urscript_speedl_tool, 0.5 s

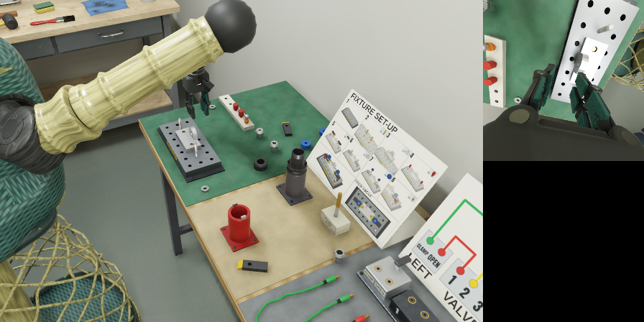R -155 904 1314, -1 100 -1, -90 -1 -44, 38. Camera 1894, 0 66 75, 100 0 0

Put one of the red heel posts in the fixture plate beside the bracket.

speedl(in_tool([-0.104, -0.202, 0.052, 0.00, 0.00, 0.00]), a=5)
rq_move(169)
